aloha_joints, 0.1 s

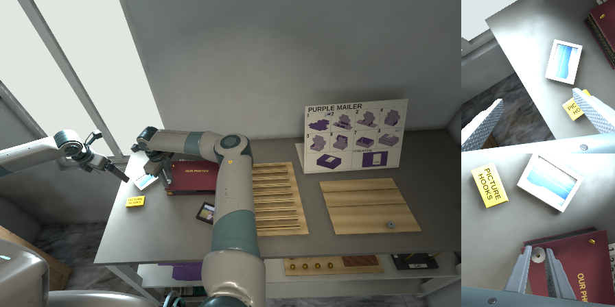R joints 85 7 -99 74 87 -79 2, 657 38 61, 0 0 -100, 91 -41 0, 25. L joints 91 47 -101 101 81 -68 -148, 672 263 112, 23 -10 -97, -39 -92 0, 128. Torso joints 731. Base. Camera 32 -274 907, 67 4 -74, -2 -100 -6
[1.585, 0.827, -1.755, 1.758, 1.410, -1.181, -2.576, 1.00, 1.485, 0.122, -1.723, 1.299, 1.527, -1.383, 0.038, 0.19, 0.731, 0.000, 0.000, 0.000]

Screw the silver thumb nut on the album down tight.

[1.584, 0.827, -1.756, 1.759, 1.409, -1.181, -2.575, 1.00, 1.479, 0.120, -1.715, 1.289, 1.528, -1.395, 0.210, 0.00, 0.732, 0.000, 0.000, 0.000]
